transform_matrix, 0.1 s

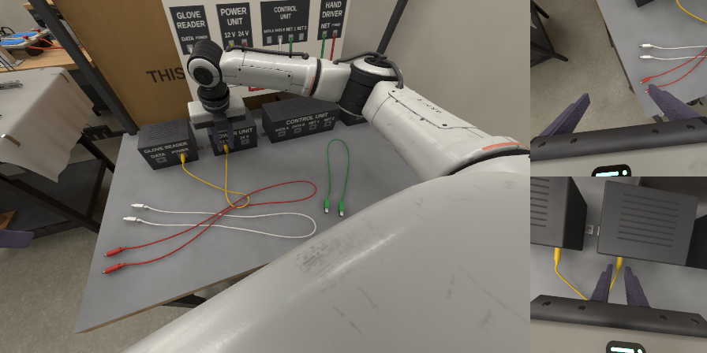R 573 -129 71, 22 -4 -97, -17 -99 0, 26. L 435 326 171, 23 -11 -97, -42 -91 0, 128. Base. Head -29 52. Camera 136 -36 456, 54 -29 -79, -48 -88 0
right matrix: 0.959 -0.172 0.223 0.573 -0.167 -0.985 -0.041 -0.129 0.227 0.002 -0.974 0.071; gripper: 0.026
left matrix: 0.875 -0.423 0.235 0.435 -0.408 -0.906 -0.113 0.326 0.260 0.003 -0.966 0.171; gripper: 0.128
base: 0.000 0.000 0.000
head: -0.499 0.908

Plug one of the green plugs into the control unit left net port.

right matrix: 0.973 -0.050 0.226 0.538 -0.048 -0.999 -0.013 -0.135 0.226 0.002 -0.974 0.096
left matrix: 0.875 -0.423 0.235 0.435 -0.408 -0.906 -0.112 0.326 0.261 0.003 -0.965 0.172
